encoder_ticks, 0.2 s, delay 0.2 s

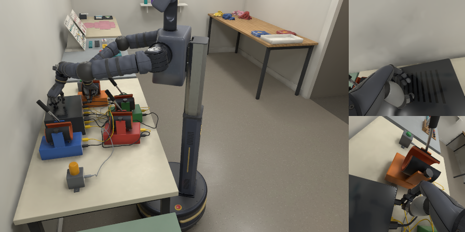R joints 79 0 -110 61 -103 85 -32, 564 -6 895, -2 26 -96, 15 -95 -26, 0, tips 15 41 125, 25 55 127, 7 52 126, -10 43 57, -22 41 52. L joints 79 18 -97 59 -118 80 -77, 665 158 948, -11 -18 -98, -56 -80 21, 28, tips 15 -25 124, 23 -68 125, 6 -68 125, -10 -40 66, -22 -39 59. Torso joints 794. Base. Camera -210 1381 1711, 13 -84 -52, -98 -17 4
2952,2043,795,2737,875,3016,1681,0,15,41,125,25,55,127,7,52,126,-10,43,57,-22,41,52,2952,2251,945,2719,701,2957,1168,28,15,-25,124,23,-68,125,6,-68,125,-10,-40,66,-22,-39,59,794,0,0,2048

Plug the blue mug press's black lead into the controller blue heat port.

2947,2036,796,2712,874,3005,1661,0,16,50,122,22,46,124,6,44,123,-10,41,61,-21,40,55,2937,2238,946,2689,713,2943,1149,31,14,-24,124,25,-74,127,6,-69,125,-10,-40,66,-21,-39,58,793,0,0,2048
